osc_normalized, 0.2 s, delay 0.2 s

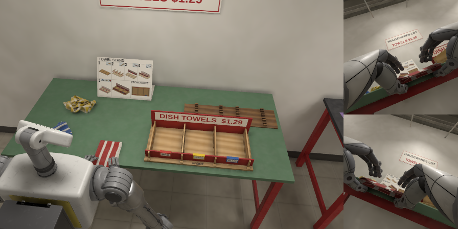R 462 -46 10, 84 36 -40, 42 0 91, 43, tips 14 20 134, 25 79 135, 6 79 135, -11 79 131. L 461 52 9, 84 -35 -40, -43 0 -90, 44, tips 13 -19 134, 25 -80 136, 7 -79 135, -11 -79 131. Base. Camera -454 -491 1363, 71 7 -70, 11 -99 1

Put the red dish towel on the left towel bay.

[-0.002, 0.001, 0.006, 0.000, 0.000, 0.000, 0.43, 0.002, 0.015, 0.000, 0.000, -0.019, 0.000, 0.000, -0.020, 0.000, 0.000, -0.020, 0.000, -0.009, -0.003, 0.005, 0.000, 0.000, 0.000, 0.42, 0.002, -0.015, 0.000, 0.000, 0.022, 0.000, 0.000, 0.019, 0.000, 0.000, 0.020, 0.000, 0.000, 0.000, 0.000]
